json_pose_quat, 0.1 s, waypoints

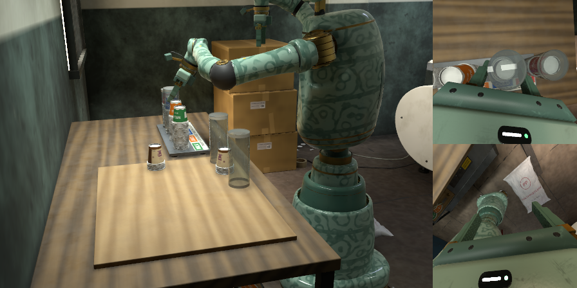R 349 -264 327, 0 0 -100, 0 -100 0, 110. L 618 164 161, 50 9 -86, 18 -98 0, 61. Base. Camera 22 1720 519, 25 -92 -31, -97 -26 -2
{"right": {"position": [0.349, -0.264, 0.327], "rotation": [0.000, 1.000, 0.000, 0.000], "gripper": 0.110}, "left": {"position": [0.618, 0.164, 0.161], "rotation": [0.022, -0.961, -0.090, -0.261], "gripper": 0.061}, "base": [0.000, 0.000, 0.000]}

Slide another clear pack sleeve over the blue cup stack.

{"right": {"position": [0.349, -0.263, 0.326]}, "left": {"position": [0.619, 0.164, 0.157], "rotation": [0.025, -0.962, -0.089, -0.257], "gripper": 0.058}}
